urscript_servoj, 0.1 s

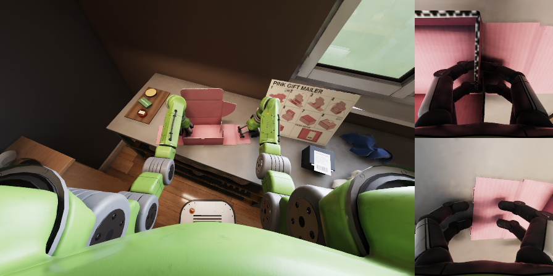R joints 11 7 45 44 147 126 26, 542 -241 7, -5 21 -98, -17 96 22, 46, tips 18 -31 131, 18 31 130, -18 31 130, -18 -31 130. L joints -6 9 35 59 46 -128 -39, 553 143 15, 1 -1 -100, 2 100 -1, 0, tips 19 -2 135, 18 -15 142, -18 -8 123, -18 9 123. Torso joints 713. Base. Head 0 60. Camera 98 -1 743, 50 0 -87, 0 -100 0
servoj([0.1989, 0.1235, 0.7832, 0.7698, 2.5660, 2.1998, 0.4466]) # right
rq_move(162) # right
set_thumb([0.018, -0.031, 0.131]) # right
set_index([0.018, 0.031, 0.130]) # right
set_middle([-0.018, 0.031, 0.130]) # right
set_ring([-0.018, -0.031, 0.130]) # right
servoj([-0.1106, 0.1517, 0.6116, 1.0256, 0.7999, -2.2254, -0.6835]) # left
rq_move(255) # left
set_thumb([0.019, -0.002, 0.135]) # left
set_index([0.018, -0.015, 0.142]) # left
set_middle([-0.018, -0.008, 0.123]) # left
set_ring([-0.018, 0.009, 0.123]) # left
set_torso([0.713])
set_base([0.000, 0.000, 0.0000])
set_head([0.0016, 1.0490])

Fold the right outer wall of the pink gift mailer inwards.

servoj([0.1834, 0.1606, 0.7612, 0.7306, 2.5531, 2.1969, 0.4178]) # right
set_thumb([0.018, -0.031, 0.130]) # right
set_index([0.018, 0.030, 0.131]) # right
servoj([-0.1111, 0.1583, 0.5894, 1.0146, 0.7833, -2.2018, -0.6949]) # left
set_thumb([0.019, -0.009, 0.131]) # left
set_index([0.018, -0.002, 0.137]) # left
set_middle([-0.018, 0.001, 0.119]) # left
set_ring([-0.018, -0.001, 0.118]) # left
set_base([0.000, 0.000, 0.0003])
